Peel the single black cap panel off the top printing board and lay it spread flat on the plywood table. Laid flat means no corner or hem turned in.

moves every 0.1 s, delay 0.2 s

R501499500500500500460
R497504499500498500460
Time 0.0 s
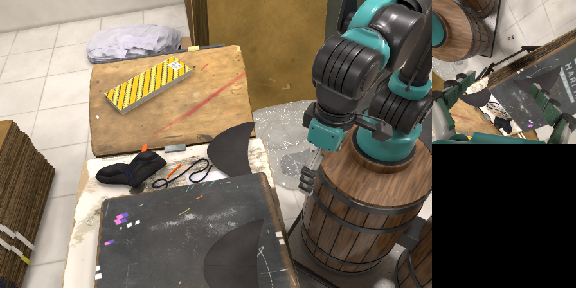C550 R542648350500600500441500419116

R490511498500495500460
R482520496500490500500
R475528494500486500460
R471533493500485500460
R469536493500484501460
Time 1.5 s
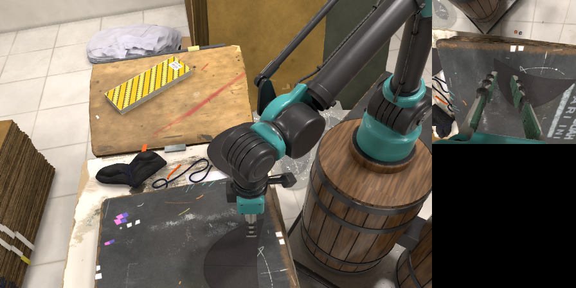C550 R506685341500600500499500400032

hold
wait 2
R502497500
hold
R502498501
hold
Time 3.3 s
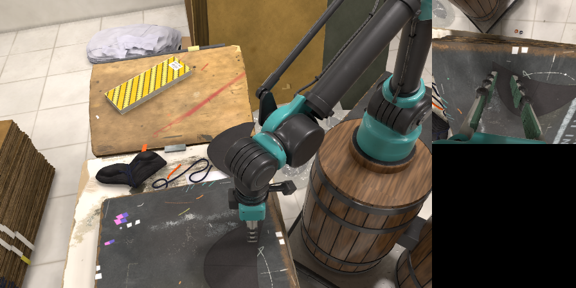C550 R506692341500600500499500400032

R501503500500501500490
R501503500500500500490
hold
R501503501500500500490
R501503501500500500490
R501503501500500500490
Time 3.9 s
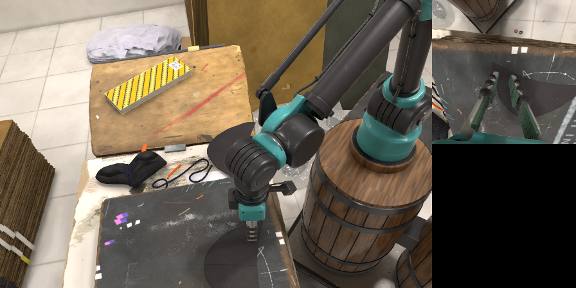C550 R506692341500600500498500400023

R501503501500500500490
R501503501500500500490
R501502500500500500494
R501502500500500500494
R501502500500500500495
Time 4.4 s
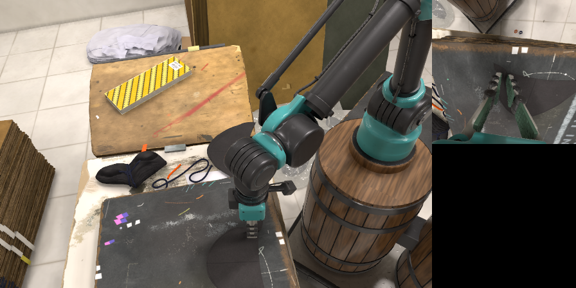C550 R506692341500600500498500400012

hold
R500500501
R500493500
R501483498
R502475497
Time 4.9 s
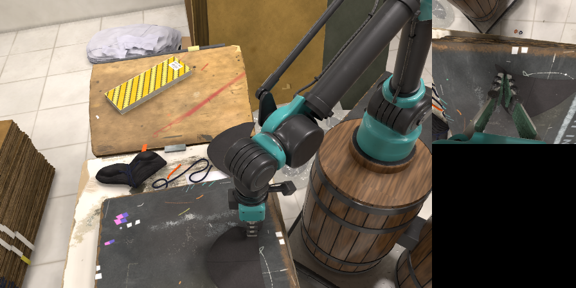C550 R506692341500600500498500400002

R501469497
R501460496
R501453497
R502452503
R503452511
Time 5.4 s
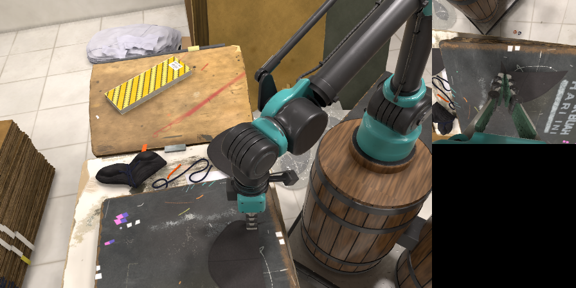C550 R506675339500600500498500400002

R504453518
R505455523
R505459523
R505463522
R504471517
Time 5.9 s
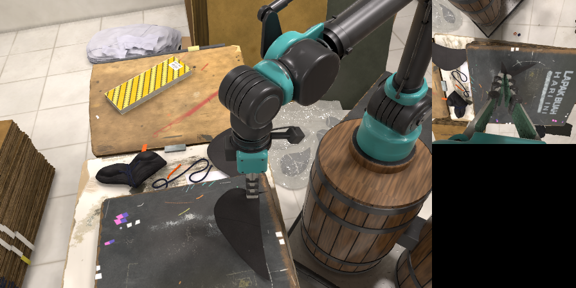C550 R508650347500600500498500400002

R503481511
R502490506
hold
hold
hold
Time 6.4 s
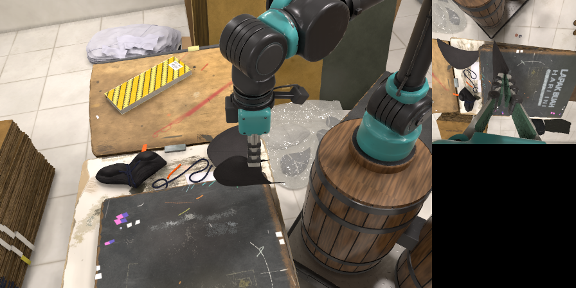C550 R509639353500600500498500400002

hold
hold
hold
hold
hold
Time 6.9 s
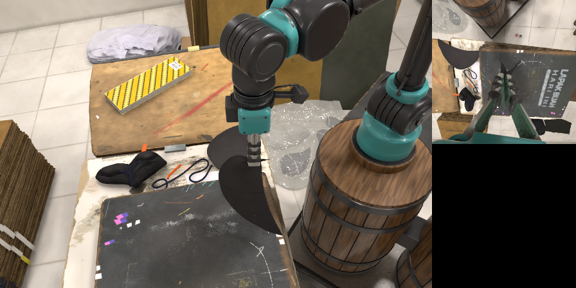C550 R509639353500600500498500400002

hold
hold
R503501511500496500500
R505503523500492500500
R509504536500489500500
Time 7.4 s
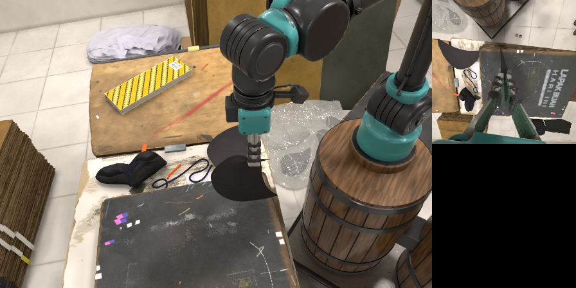C550 R509640355500600500501500400002

R511506546500485501500
R512507551500483501500
R511507552501483500500
R511507552501482500500
R512508552501482500500
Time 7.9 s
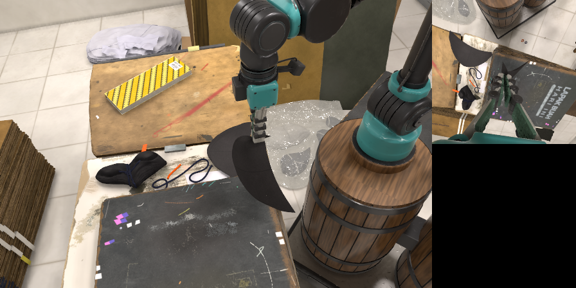C550 R513643377500600499525499403002

R512508553501482500500
R511507553501482500500
R511507552502483500500
R511507552502483500500
R511507552501482500500
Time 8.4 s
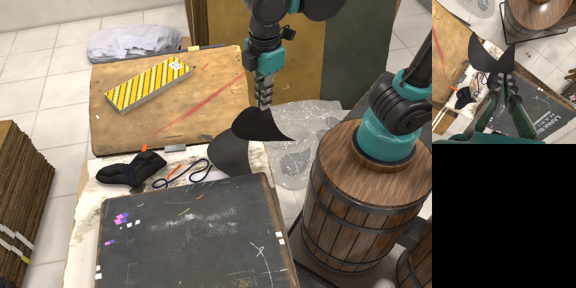C550 R519649409500600499559499419002

R511508552501482500500
R511508553502482501500
R511507553502483501500
R511507552502483500500
R511509552502482500500
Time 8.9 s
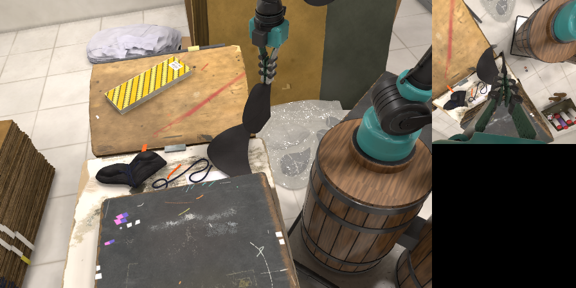C550 R524653436500600498581499441002

R510511552502482500500
R508514551502482500500
R506518550502482499500
R505521549502482499500
R503524547502482500500
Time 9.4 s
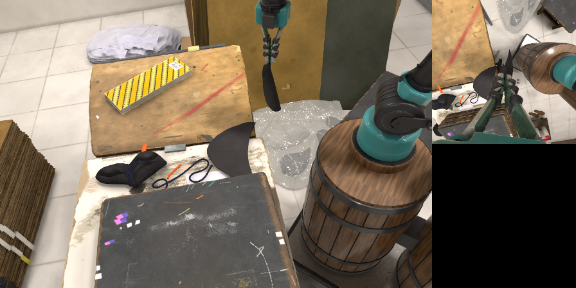C550 R529660464499600498596500472002

R502527546501482500500
R497529544501482501500
R489528540502483503500
R472521527501488506500
R456513513500493510500
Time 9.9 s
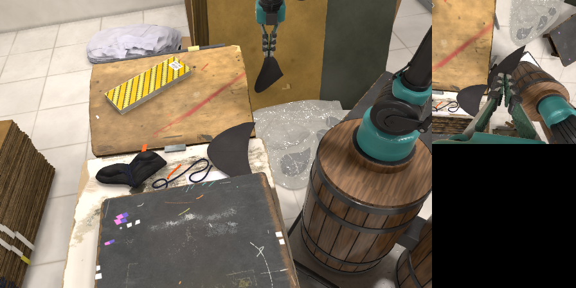C550 R527677491498600499600503509002

R447507501500496512500
R445503494499498513500
R445502492498499514500
R445503492498498515500
R446507492498497515500
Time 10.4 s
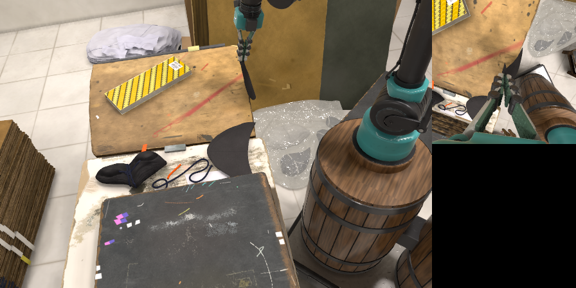C550 R503682493479598496596521516002

R448512492498497513500
R452518493498496509500
R456524493499496506500
R458527493499496504500
R459528494499495503500
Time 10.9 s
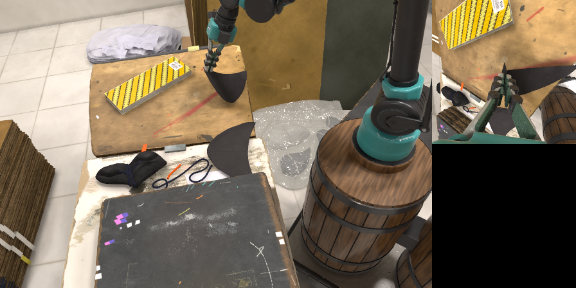C550 R472691488460591490588542522002

R460528494500495502500
R462527494500496501500
R470524495500497499500
R480520497502498495500
R489515497504499489500
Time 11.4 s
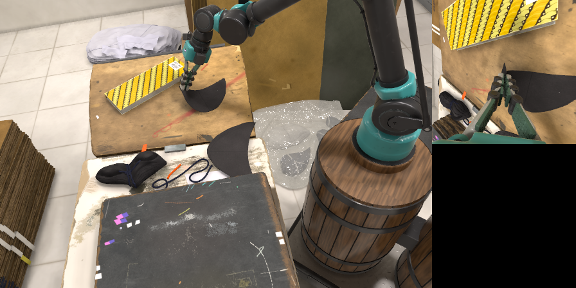C550 R453706485459590486585544528002

R494510498505500485500
R495506498505500484500
R496504498506500483500
R496503498506500483500
R497502498505500484500
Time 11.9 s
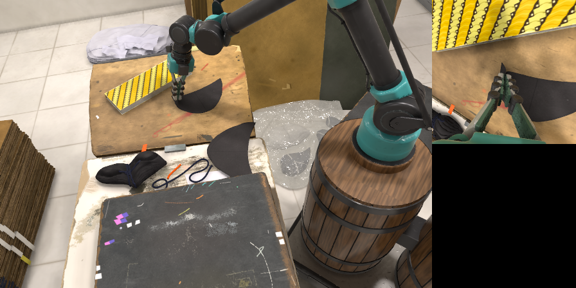C550 R447713484482598493593519532002

R499500499503500491500
R500499499501500497500
hold
hold
R501500500500500500540
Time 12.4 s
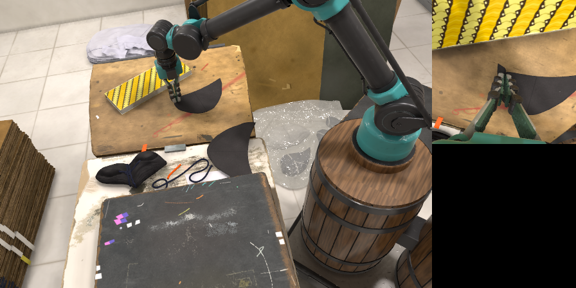C550 R446714484500600500595500533002

R501501500500500500540
R501501500500500501540
R501501500500500501540
R501501500500500500540
R500502500500500500540
R500502500500500500540
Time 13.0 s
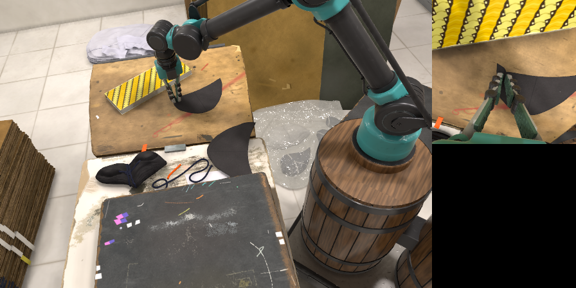C550 R446714484500600500595500533022

R501501500500500500532
R501502499
hold
R501500500
R501501500
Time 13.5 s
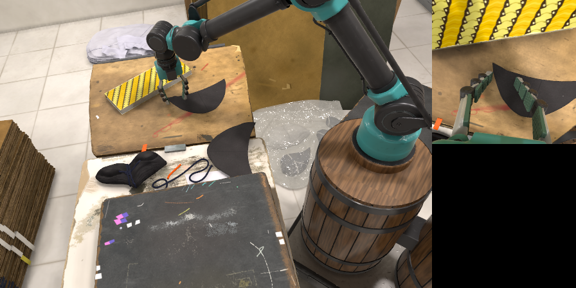C550 R446715483500600500595500533075

hold
R501500500
R501493500
R501484500
R502473499
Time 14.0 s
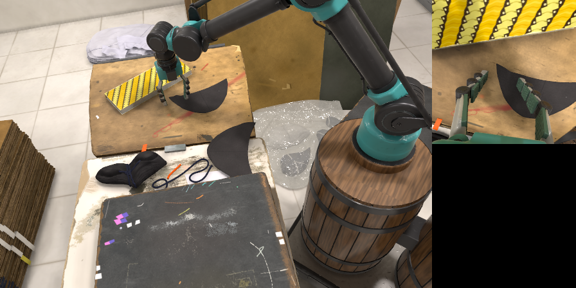C550 R446715484500600500595500533075

R504465499
R509459497
R512458496
R513460496
R512465496
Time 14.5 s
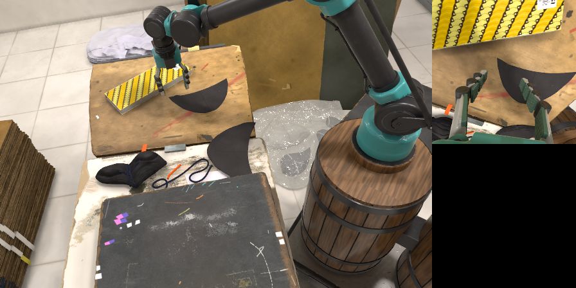C550 R448698483500600500595500533075

R509473497
R506482498
R504491499
R502497499
hold
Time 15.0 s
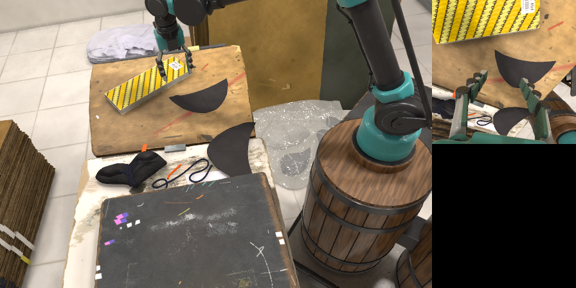C550 R453684481500600500595500533075

hold
hold
hold
hold
hold
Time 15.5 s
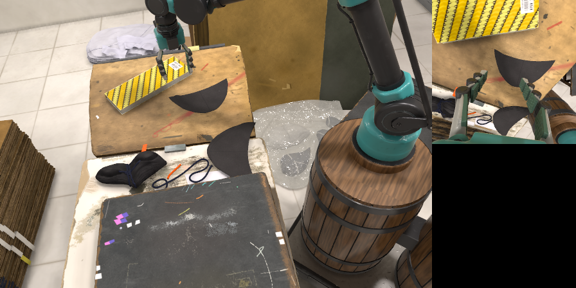C550 R453684481500600500595500533075

hold
hold
hold
hold
hold
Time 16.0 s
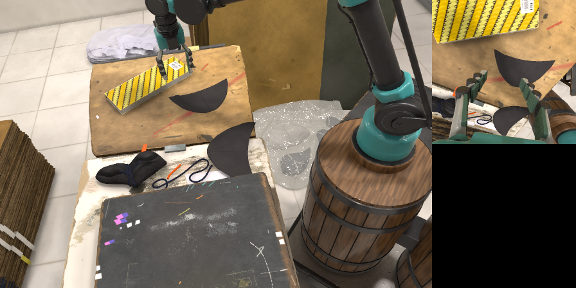C550 R453684481500600500595500533075

done
